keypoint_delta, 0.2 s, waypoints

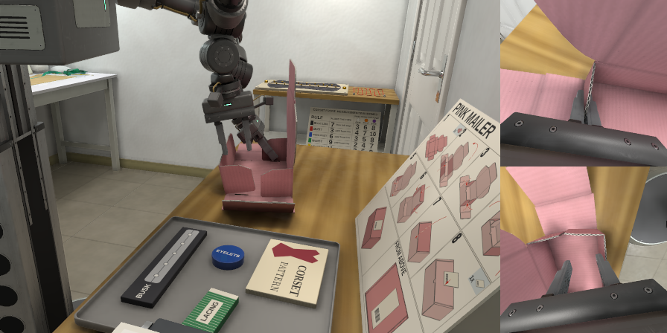R -24 276 867, 20 98 1, -98 20 -3, 45. L 76 362 1070, 63 77 -5, -9 1 -100, 2. Base. Camera 383, 1 35 94, 100 -3 0

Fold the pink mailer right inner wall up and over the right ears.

R508483443501494541519500509 L500510500499502506499501497 B500500500
